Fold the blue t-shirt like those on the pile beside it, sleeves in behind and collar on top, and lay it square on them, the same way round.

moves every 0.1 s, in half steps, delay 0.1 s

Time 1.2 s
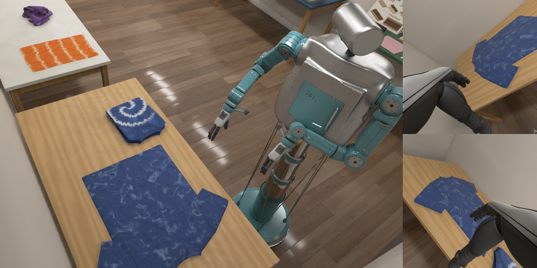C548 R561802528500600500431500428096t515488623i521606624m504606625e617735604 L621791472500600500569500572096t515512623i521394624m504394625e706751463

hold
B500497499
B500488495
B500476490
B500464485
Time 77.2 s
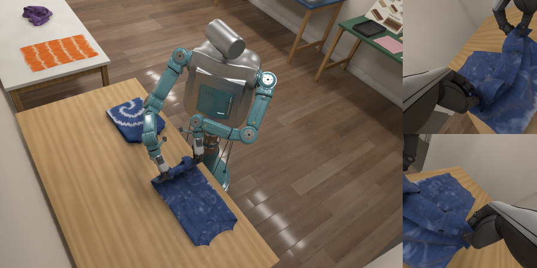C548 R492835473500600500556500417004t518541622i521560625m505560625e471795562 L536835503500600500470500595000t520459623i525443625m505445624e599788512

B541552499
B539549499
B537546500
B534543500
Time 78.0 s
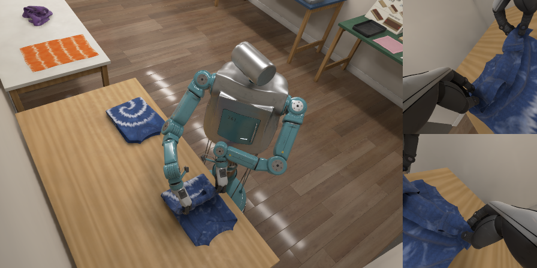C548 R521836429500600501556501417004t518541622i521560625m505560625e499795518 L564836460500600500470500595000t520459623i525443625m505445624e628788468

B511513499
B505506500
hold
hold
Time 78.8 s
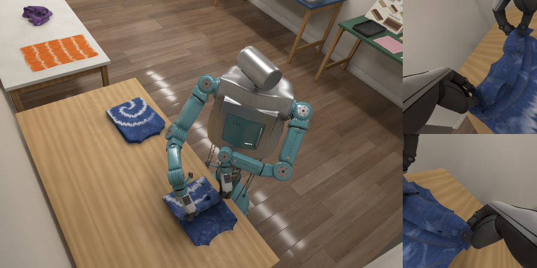C548 R525836423500600500556500417004t518541622i521560625m505560625e504795512 L569836453500600500470500595000t520459623i525443625m505445624e632788461

hold
hold
R508518493503500501500 L506518493503498501500
R514534486503500503500 L511534489505496502500
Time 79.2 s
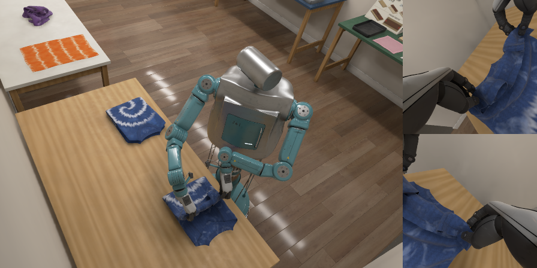C548 R525836423500600500556500417004t518541622i521560625m505560625e504795512 L569836453500600500470500595000t520459623i525443625m505445624e632788461

R515540484504500505500 L514542486505496502500
R514540486504500505500 L514540486505496502500
R512538487505500502500 L511538489505496502500
R511536489505498502500i498478490 L510536492507494502500
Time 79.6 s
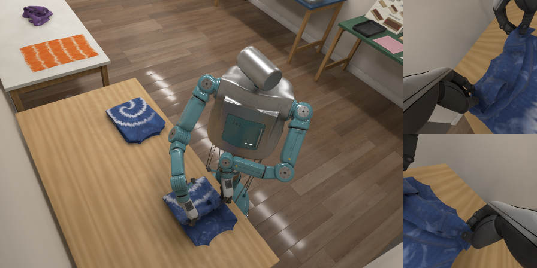C548 R528843420497600504556504417004t518541623i521560625m505560625e509794508 L571843451498600504468496594000t520459623i525443625m505445624e636791462

R509534490503498503500 L510534492
R507532491503500503500 L510532492504498500500
R508530493503500503500t501531485i491482492m500488495 L508532493505498502500
R508532493503500503500i491485493 L506530493e507504502
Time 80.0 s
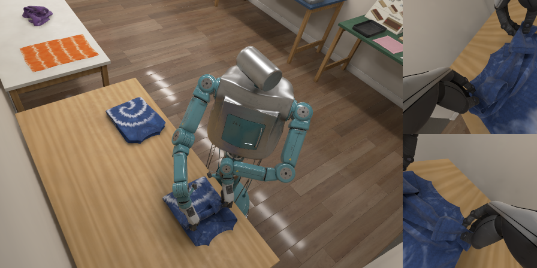C548 R530851418496600507556508418003t517539623i529554624m505560625e513792504 L573851449497600508465492593000t520459623i525443625m505445624e638794464

R506530493503500503500i495483492 L507530495503498503500e506502500
R505528492503500503500i501480491m500488495 L507528495505498502500
R504528494503500503500t506531484 L507526495505498502500
R503524497503500503500t506532484 L505524496503498501500t500470484
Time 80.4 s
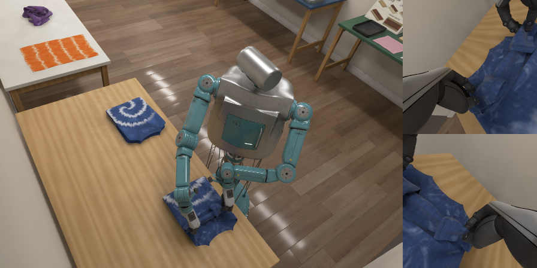C548 R531857417494599510556511418003t514539624i522555624m505559625e518790499 L574857448496599511464488592000t520459623i525443625m505445624e639794464

R502514499 L502516499503498501500
R500504500m500488495
hold
hold
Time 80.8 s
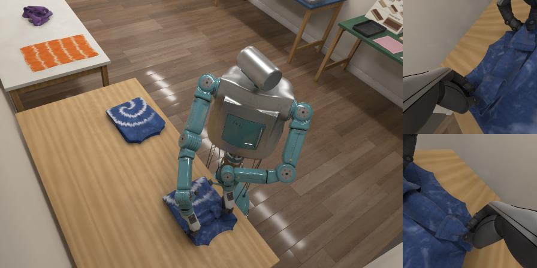C548 R532860416493599511556513418003t513539624i519555624m504559625e521788497 L575861448495599513462486592000t520459623i525443625m505445624e640796465

Rm501488495
Rt506530486i501482492m501489496 L500500500497500499500t499473487i495520491m500508497
R500500500497502499500t504518493i501490496m501493497 Lt498485494i496512495m500504499
R502500499495504498500t503501499i501501500m500500499 L499498498496500500500t496502500i495501499m499497501
Rt502495501i500505501m500502500 L501498497495500498500t496507501i494495501m499495501
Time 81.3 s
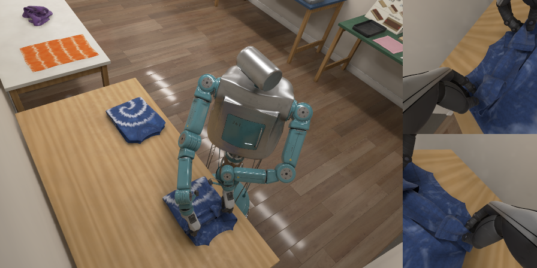C548 R532860416493599510555512418004t513538624i521555625m504559625e521788497 L575860448495599512462487592000t518459623i525444625m505445625e640796465

R499500498497502497500t502493501i500507501m500504501 L501498497495500498500t497510501i497495500m500493500
R501498497494502496500t501492500i500508500m500505500 L501500497495500498500t498511501i498493500m500493500
R502498499495502498500i500505500m500504500 L501500497495500498500t500506500i499495500m500496500
R502498499497504497500t500495500i500504500m500504500 L499498498495500498500t500505500i500495500m500496500
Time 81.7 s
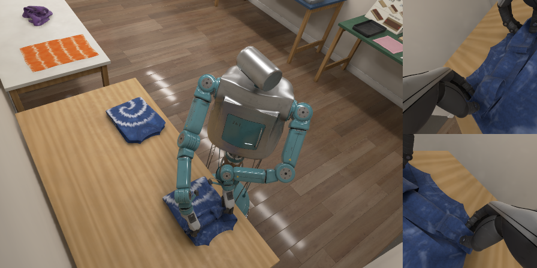C548 R532860416495600507554508416018t515530624i521564625m504563625e520790499 L575860447497600508462492592018t514470624i521437625m504437625e639796465

R502500499497504497500i500503500m500504500 L501498497495500498500i501496500m500496500
R501500497495502498500t500496500i500504500m500505500 L501500497495500498500t500504500i501495500m500495500
R499498498495502498500t500496500i500504500m500504500 L500500500495500498500t500504500i500496500m500495500
R500500500495502498500t500495500i500505500m500505500 L500500500495500498500t500505500i500495500m500495500
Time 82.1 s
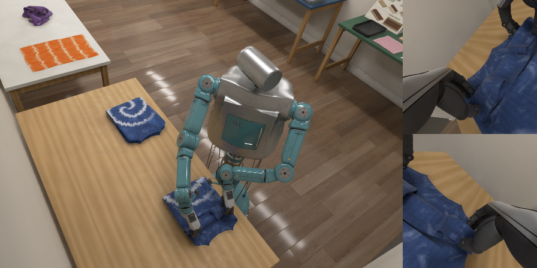C548 R532860415497600503552504415028t515526624i521568625m504569625e519792501 L575860446498600504462496592027t515474624i521432625m504432625e638796466

R502500499495502498500t500496500 L501500497495500498500t500505500i500496500m500496500
R502500499496504495500t500494500i500505500m500505500 L501498497495500498500t501506500i500495500m500495500
R501498497497502497500t500496500
L500500500
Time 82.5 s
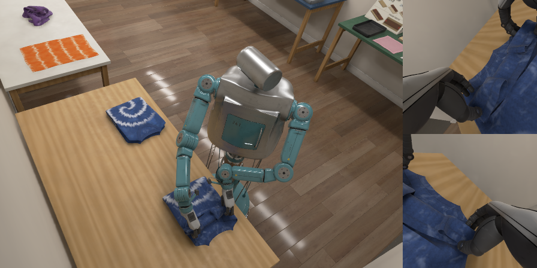C548 R533860415500600500551500414039t515520624i521574625m504574625e518794503 L576860446500600500462500592039t515480624i521426625m504426625e637796466

Lt500501500
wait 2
R501504502494502496500 L500504500495500498500
R499506503489504494500 L499506498488500496500
R497508503489506494500 L497506499485500495500
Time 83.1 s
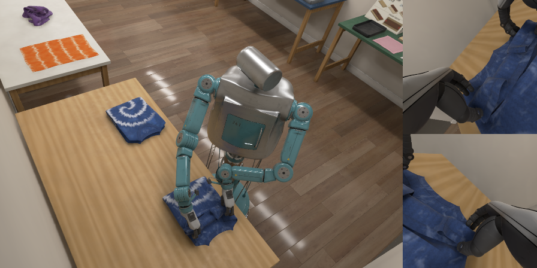C548 R533860415501600498550498414041t515519624i521575625m504575625e518795504 L576860446501600499462501592042t515482624i521425625m504424625e637796466

R496504501489506494500 L497504499487500494500
R500502496489506494500 L502502495490500495500
R503500492490508495500 L505500492492500497500
R508498486492508497500 L510500486493500498500
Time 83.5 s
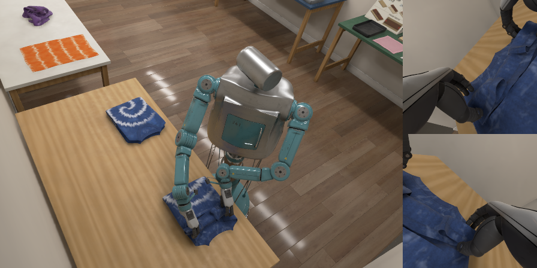C548 R533861415505599490546489412042t515519624i521575625m504575625e517799509 L576861445504599489462511592042t515482624i521425625m504424625e634797468

R513498482492508497500 L512498480493500498500
R515498477492508497500 L515498477494500496500
R515500477492508497500 L516498475494500496500
R515498477492508497500 L516498475493500498500
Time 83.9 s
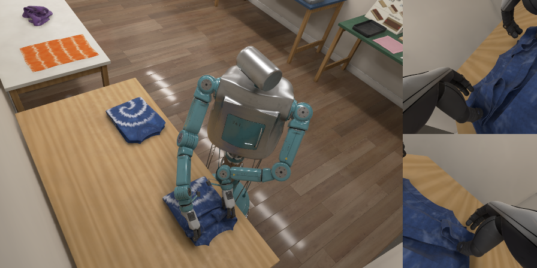C548 R535860411507598484541482410042t515519624i521575625m504575625e519799508 L578861441506599485463517591042t515482624i521425625m504424625e635796467

R515498477493508498500 L515498477493500498500
R515500477493508498500 L515500477492500497500
R516502479492508497500 L515502477494500496500
R516502479492510497500 L515502477495500498500e505492492
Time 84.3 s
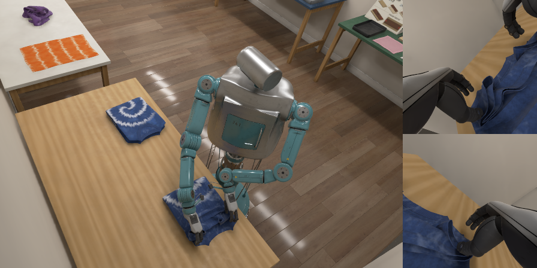C548 R538860406508597478535477409042t515519624i521575625m504575625e523798505 L581860436508598480463522590042t515482624i521425625m504424625e637795466

R517502478490510497500 L514502475493500498500e505492492
R516502479490508497500 L514502475492500497500e504496494
R514504480493508498500 L514502480492500497500e503498497
R511502483493508498500 L511502483493500498500
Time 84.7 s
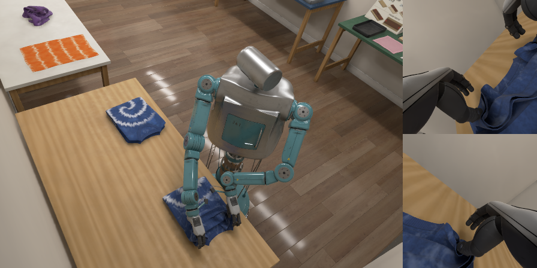C548 R542861401509595472528470409042t515519624i521575625m504575625e528797503 L585861430510596475463527589042t515482624i521425625m504424625e638794464

R508500488493508498500t500498500i500502500m500502500e504494494 L508500486495500498500t500502500i500498500m500498500
R506494493e494500500 L505494492
R504482494t500498500e491502504 L504484494t500503500i500497500m500497500
R504472494t500497500i500503500m500503500 L503472497t500503500i500497500
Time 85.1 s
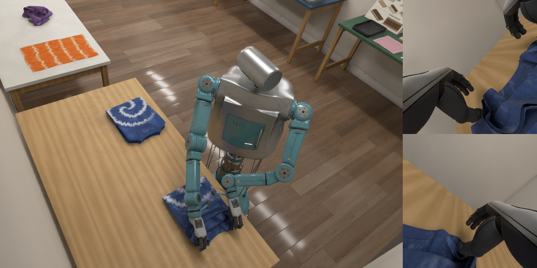C548 R543861398508594467523466409044t515517624i521577625m504577625e529795501 L586860427512595471464531588045t515483624i521423625m504423625e639794464

R501466497i500502500m500502500 L504464499m500498500
R497460503507492502500t500496500i500504500m500504500 L497458503505504502500t500503500i500497500m500497500
R494456511517484506500i500502500m500502500 L493456509513508506500
R487450518523482509500t500496500i500504500m500504500 L489452517517510506500t500504500i500496500m500496500
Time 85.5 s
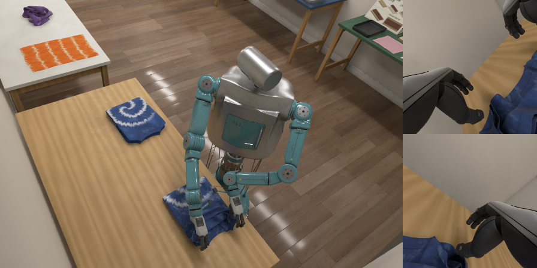C548 R544854398508595469525468409050t515514624i521579625m504580625e526796503 L587853427511596473465529589051t515486624i521420625m504420625e642791461

R485450523522482507500 L489452521517508506500
R489466517514488503500 L492468518512504504500
L497488508504502500500e502490493
hold
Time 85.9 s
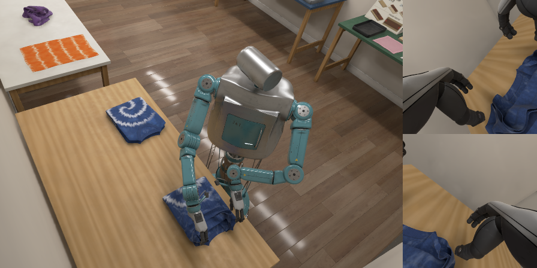C548 R541844402506598483537482409057t515511624i521583625m504583625e520793502 L584844431505598483469518593058t515489624i521417625m504416625e646788458

hold
hold
R475498531503494501500 L492500507498502501500
R451498562503490503500 L486500514496504500500
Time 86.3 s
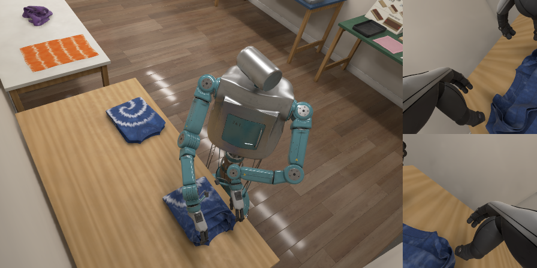C548 R541844402507598484537482409057t515511624i521583625m504583625e520793502 L584844431506598483469518594058t515490624i521417625m504416625e645787457

R437500576505488502500 L482500520495504498500
R438498577505486502500 L479502519497504497500
R441498574506486504500 L474504510497506499500
R441500574506488504500 L465508505497506499500
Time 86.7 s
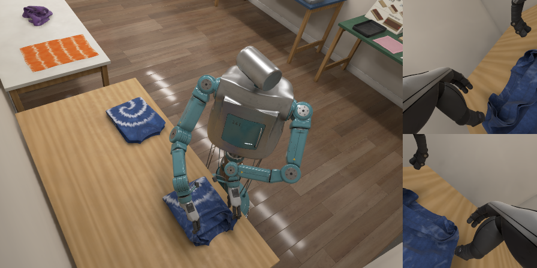C548 R530844416506599487545486412058t515511624i521583625m504584625e508799514 L581844435506598480472521594058t515490624i521417625m504416625e642788459

R442498572505488502500 L452512499496506500500
R443498569505486502500 L441518492496506500500
R449498562507486502500 L435522486498508501500e438496517
R454500558507486502500 L432526483498508501500e438502528
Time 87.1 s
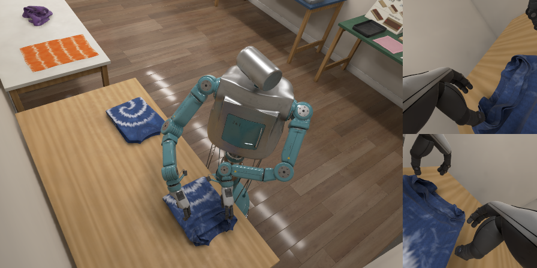C548 R517843432504600491554490416058t515511624i521583625m504584625e497799526 L571847434506597477476523594058t515490624i521417625m504416625e633789461

R458500552506488504500 L433526483496506501500e441512537
R460498547506488504500 L441530486497506499500e445508540
R468498540505486502500 L455528489497508499500
R474498532505486502500 L467526491496508501500
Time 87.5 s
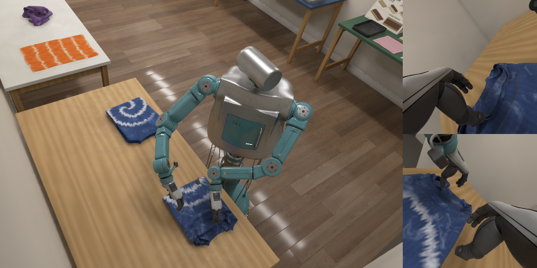C548 R508843444502600495562495421058t515511624i521583625m504584625e489797534 L558853431505597476481525595058t515490624i521417625m504416625e620790469

R483500522506488504500 L481528495e479512529
R489500511506488504500 L490530497e485516527
R496500506 L496530500e487512522
L497528499
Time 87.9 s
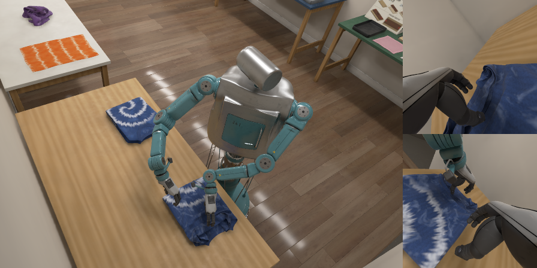C548 R504843449500600499569499428058t515511624i521583625m504584625e487795535 L553859430504597474484526595058t515490624i521417625m504416625e614792475

L497520499
L500514500
L503508497
L508504488
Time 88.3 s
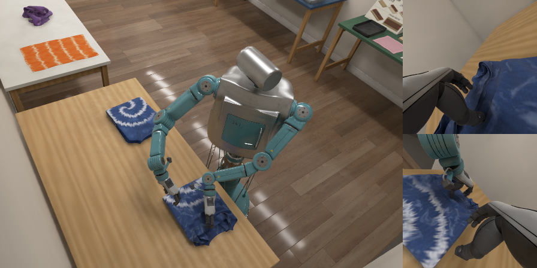C548 R504843449500600500570500428058t515511624i521583625m504584625e486795535 L552863430504597474484526595058t515490624i521417625m504416625e612793478

L516500479
L517500472
L520500469
L521500471
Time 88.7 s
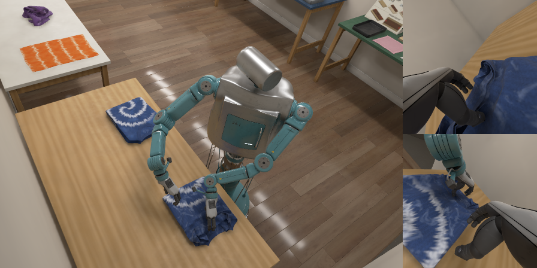C548 R504843449500600500570500428058t515511624i521583625m504584625e486795535 L555864426504597474484526595058t515490624i521417625m504416625e614793476

L521500471
L521500471
L519500471
L520502469
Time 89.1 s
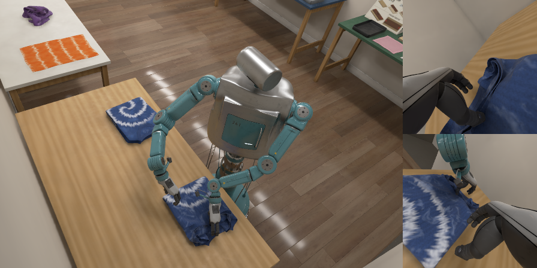C548 R504843449500600500570500428058t515511624i521583625m504584625e486795535 L559864419504597474484526595059t515490624i521417625m504416625e618793473

L520502469
L523502470
L521502471
L519502471
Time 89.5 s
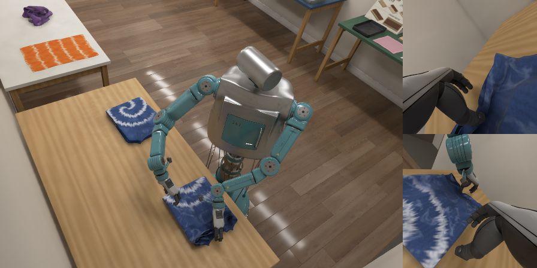C548 R504843449500600500570500428058t515511624i521583625m504584625e486795535 L563864413504597474484526595059t515490624i521417625m504416625e620792470

L518500474
L515500477
L511500483
L510498488
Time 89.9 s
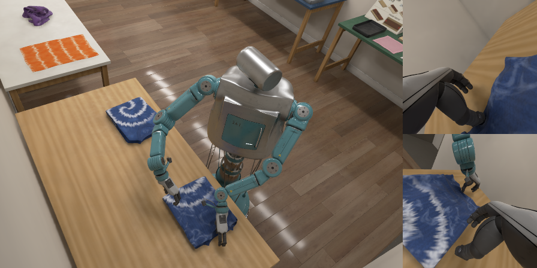C548 R504843449500600500570500428058t515511624i521583625m504584625e486795535 L567864407504597474484526595059t515490624i521417625m504416625e622792469

L510488492
L507476495
L508464499e527486475
L510458505
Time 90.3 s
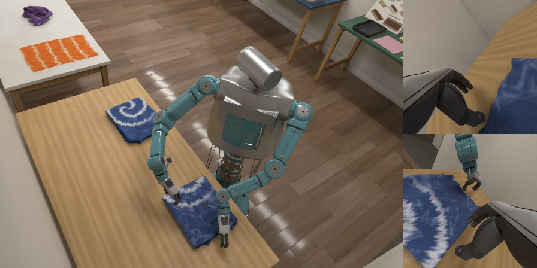C548 R504843449500600500570500428058t515511624i521583625m504584625e486795535 L569862405504597474484526595059t515490624i521417625m504416625e625791466

L512456515504498500500
L512460525509496501500
L511462539511496502500
L511464556511496502500
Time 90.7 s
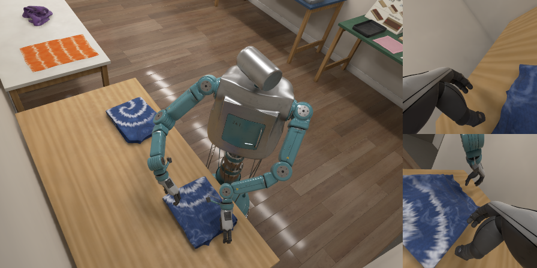C548 R504843449500600500570500428058t515511624i521583625m504584625e487795535 L571853408504597477483523596059t515490624i521417625m504416625e633788461

L512464570511494502500e530496489
L513466572511494500500e521492488
L508478548e512494491
Le504498499
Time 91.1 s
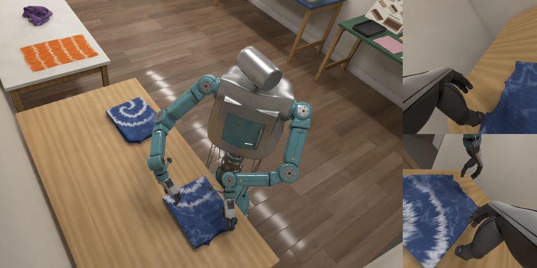C548 R504843449500600500570500428058t515511624i521583625m504584625e487795535 L574845422503599485479516597059t515490624i521417625m504416625e639788459

L501502502502500499500
hold
hold
hold
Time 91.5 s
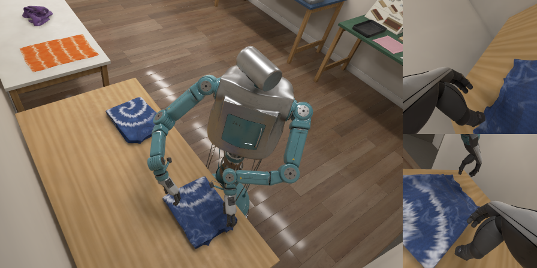C548 R504843449500600500570500428058t515511624i521583625m504584625e486795535 L574844425503599486479514597059t515490624i521417625m504416625e640787458

hold
R501500497
R502500495 B499498500
R505500492 B498497500
R505500492 B497496500
R508500488 B496494500
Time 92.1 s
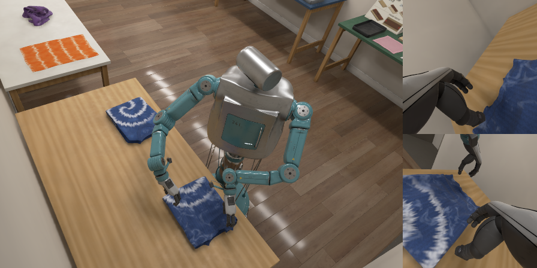C548 R504843449500600500570500428058t515511624i521583625m504584625e486795535 L574844425503599486479514597059t515490624i521417625m504416625e639788459

R510500486 B495493500
R511500483 B494492500
R514500482 B493491500
R516500479 B492490500
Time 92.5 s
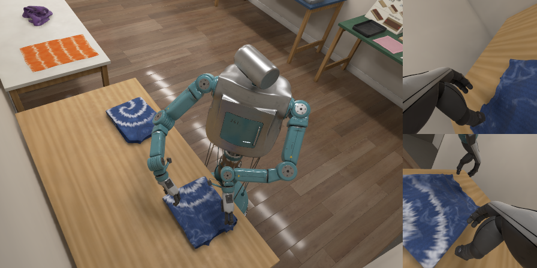C548 R504843449500600500570500428058t515511624i521583625m504584625e486795535 L572844428503599486479514597059t515490624i521417625m504416625e637788462

R515500477 B492490500
R517500476 B492489500
R518500474 B492488501
R518500474 B491488501
